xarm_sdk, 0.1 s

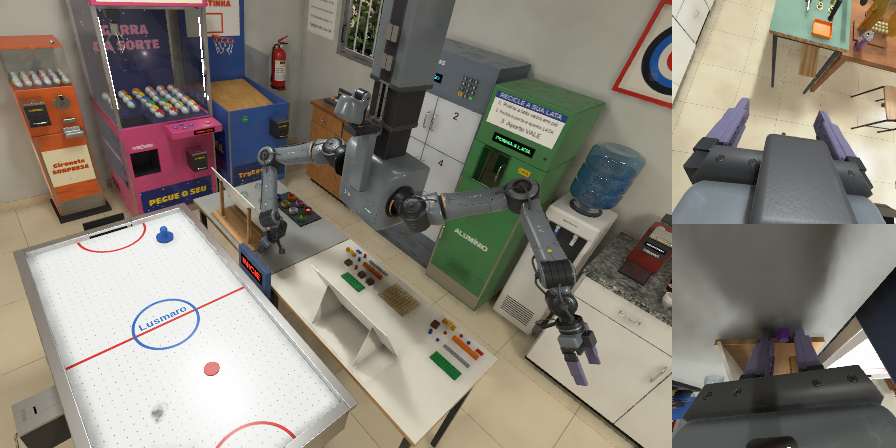R 299 -399 21, 17 -44 -88, 93 36 0, 30. L -50 892 453, -10 70 -71, 99 14 0, 94. Base. Camera 968 933 1322, -52 -61 -60, -82 56 13
right.set_servo_cartesian([298.6, -399.1, 20.6, 179.8, 28.0, 111.0])
right.set_gripper_position(271)
left.set_servo_cartesian([-49.6, 892.3, 453.2, 179.9, -44.7, 98.0])
left.set_gripper_position(850)
base.move(0.0, 0.0, 0.0)

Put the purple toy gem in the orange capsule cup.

right.set_servo_cartesian([298.2, -399.2, 19.3, 179.7, 27.9, 111.0])
left.set_servo_cartesian([-49.6, 892.3, 453.1, 179.9, -44.7, 98.0])
